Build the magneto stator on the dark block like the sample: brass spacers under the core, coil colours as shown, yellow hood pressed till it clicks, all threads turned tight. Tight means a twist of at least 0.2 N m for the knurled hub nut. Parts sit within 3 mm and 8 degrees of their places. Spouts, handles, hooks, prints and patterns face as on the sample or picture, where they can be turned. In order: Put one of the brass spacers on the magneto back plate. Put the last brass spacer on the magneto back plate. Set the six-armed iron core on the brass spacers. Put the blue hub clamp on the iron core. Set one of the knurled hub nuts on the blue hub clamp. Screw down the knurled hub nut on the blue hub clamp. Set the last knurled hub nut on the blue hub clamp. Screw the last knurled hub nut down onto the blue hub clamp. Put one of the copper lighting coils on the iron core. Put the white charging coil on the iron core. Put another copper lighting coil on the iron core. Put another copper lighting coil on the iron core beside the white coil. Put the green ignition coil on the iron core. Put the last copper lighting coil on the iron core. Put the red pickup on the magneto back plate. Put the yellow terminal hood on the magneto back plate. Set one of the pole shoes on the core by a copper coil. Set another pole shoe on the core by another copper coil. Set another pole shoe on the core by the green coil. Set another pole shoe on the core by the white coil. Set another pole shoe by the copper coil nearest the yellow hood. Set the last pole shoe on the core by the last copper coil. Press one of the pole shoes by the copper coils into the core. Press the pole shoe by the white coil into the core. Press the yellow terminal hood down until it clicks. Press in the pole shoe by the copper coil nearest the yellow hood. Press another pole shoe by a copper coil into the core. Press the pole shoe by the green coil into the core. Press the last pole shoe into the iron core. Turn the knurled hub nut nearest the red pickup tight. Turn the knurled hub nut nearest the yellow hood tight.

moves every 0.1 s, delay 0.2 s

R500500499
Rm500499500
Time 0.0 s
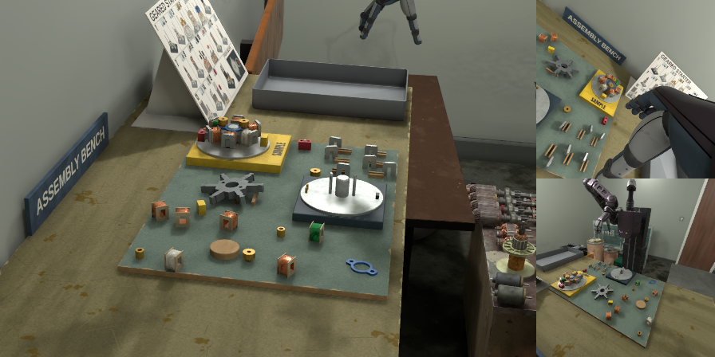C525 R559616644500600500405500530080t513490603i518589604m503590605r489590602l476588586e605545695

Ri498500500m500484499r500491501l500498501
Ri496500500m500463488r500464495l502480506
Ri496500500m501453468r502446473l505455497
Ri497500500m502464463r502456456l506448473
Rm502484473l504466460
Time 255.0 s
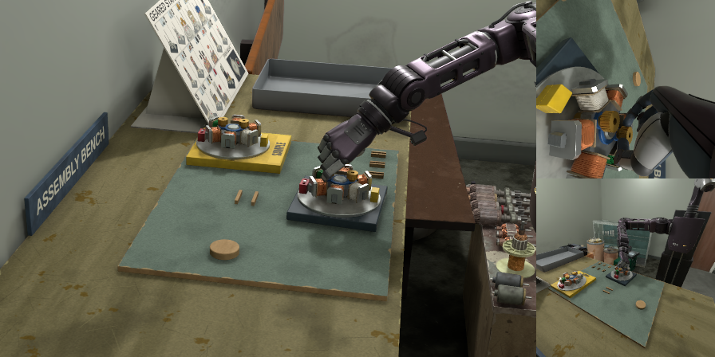C525 R531667602455584531442500418007t510525592i516551591m505538553r492536547l482535542e620608631

hold
R499501501501509499500
R498501501501517499500
R498501501500521499500t511526479i504479488
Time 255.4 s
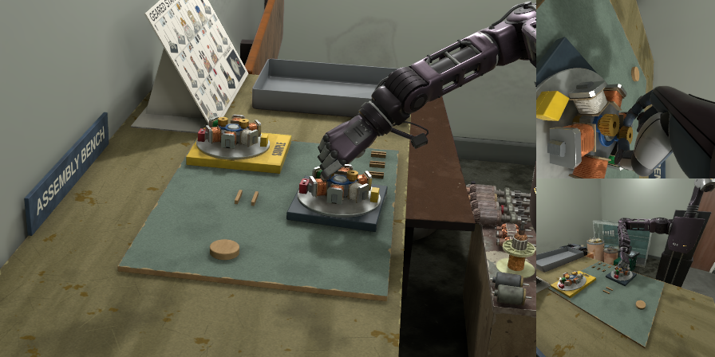C525 R531667602456584533438499421007t510525592i516551591m505538553r492536547l482535542e620608631

R498501501500520500500
R498500502500514500500
hold
hold
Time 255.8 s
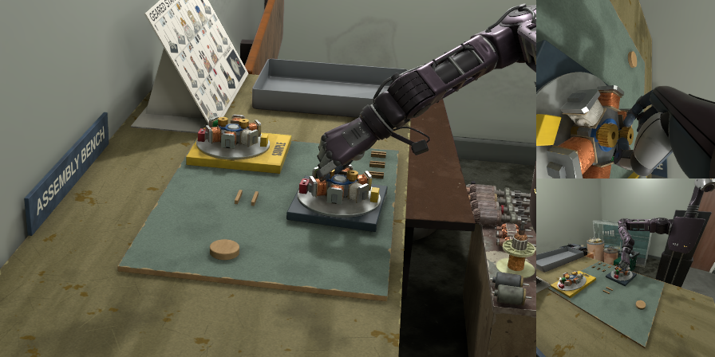C525 R531667601466584542422500437007t512525593i516551590m505538553r492536547l482535542e618610631

Rt509527477i504480489
R499500500500500500500
hold
hold
hold
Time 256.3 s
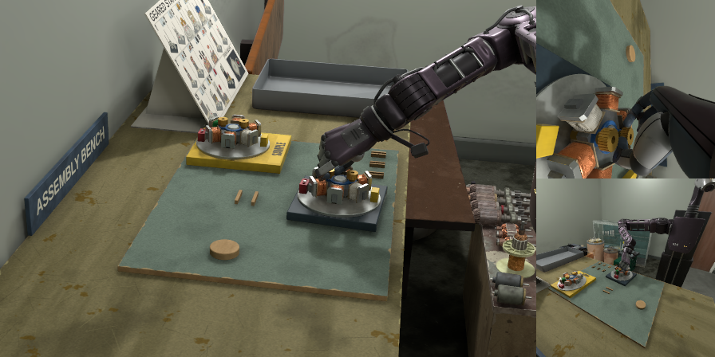C525 R531667601467584544420500441007t512525593i516550591m505538553r492536547l482535542e617610631

R499500499500500500500
hold
Rt509527476i504481490
hold
R499500499500500500500
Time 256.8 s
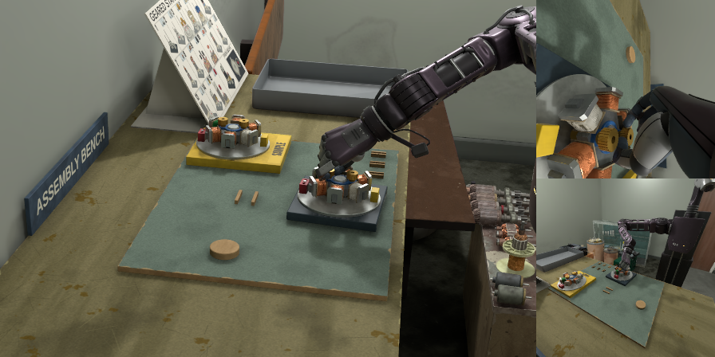C525 R531667601467584544420500440007t512525593i516550591m505538553r492536547l482535542e617610631

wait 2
R499500499
hold
R499500500t506518488i502489495
R498501502500501500500t501502499i500499500
R497501503t500498500i500502500
R498501503t500496499i499504500
R498501503500500500500t500491499i498510501m500499502r500500501l500500501
